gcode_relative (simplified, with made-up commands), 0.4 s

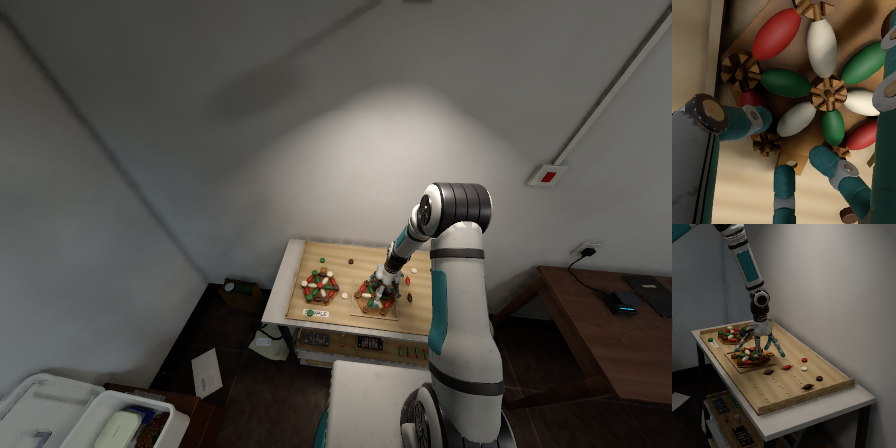R 543 45 66, 5 8 -100, 62 78 10, 41, tips 0 -29 146, 102 -33 138, 17 23 146, -16 23 146, -103 -34 137. Base. Camera 23 196 953, 70 7 -71, 10 -99 0

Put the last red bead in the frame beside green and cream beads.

G91 G1 X30.4 Y-64.4 Z8.1 A-3.1 B0.5 C20.0 S48.1
M100 (index) 6.4 -1.9 -5.8
M100 (little) -2.9 -0.9 -2.1
